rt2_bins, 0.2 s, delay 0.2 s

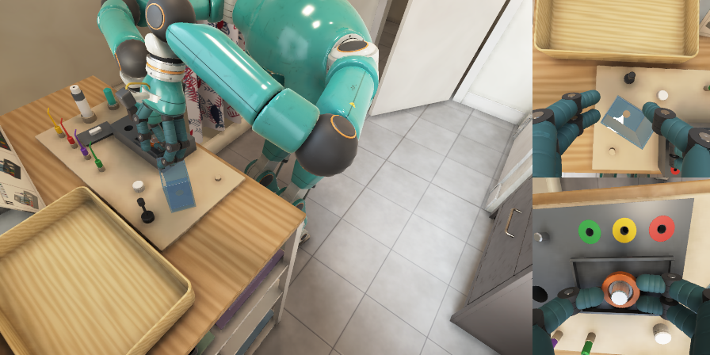R 489 -21 900, 3 -10 -99, -23 97 -10, 30, tips 0 -25 129, 12 22 130, -12 22 130. L 539 161 1035, 37 7 -93, 21 -98 1, 45, tips 0 32 146, 12 -30 147, -12 -30 147. Base. Camera 646 604 1451, -43 -49 -76, -78 62 4

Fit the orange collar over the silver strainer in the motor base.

0 128 128 129 128 128 128 197 128 126 129 128 129 128 128 130 129 128 128 128 128 128 128 101 128 138 128 128 118 128 128 118 128 128 128 128
